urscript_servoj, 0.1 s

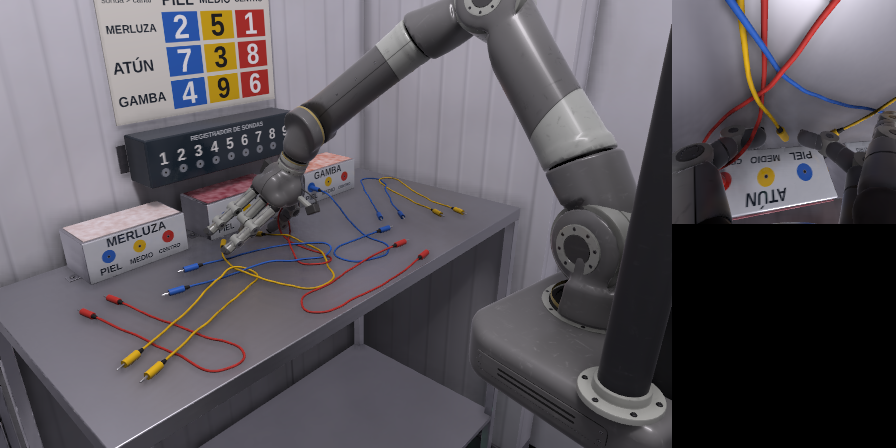R joints 9 34 30 100 -22 28 -86, 706 215 14, 39 27 -88, -29 94 17, 37, tips 0 -34 157, 30 121 160, 0 27 160, -30 120 161. Torso joints 682. Base. Camera -266 682 475, 76 -52 -39, -58 -82 -2
servoj([0.1512, 0.5927, 0.5282, 1.7369, -0.3841, 0.4884, -1.5089])
rq_move(192)
set_thumb([0.000, -0.034, 0.157])
set_index([0.030, 0.121, 0.160])
set_middle([0.000, 0.027, 0.160])
set_ring([-0.030, 0.120, 0.161])
set_torso([0.682])
set_base([0.000, 0.000, 0.0000])

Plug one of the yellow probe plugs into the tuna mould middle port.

servoj([0.1515, 0.5933, 0.5285, 1.7359, -0.3844, 0.4896, -1.5101])
rq_move(196)
set_thumb([0.000, -0.032, 0.157])
set_index([0.030, 0.125, 0.156])
set_middle([0.000, 0.027, 0.161])
set_ring([-0.030, 0.125, 0.156])
set_base([0.000, 0.000, -0.0003])
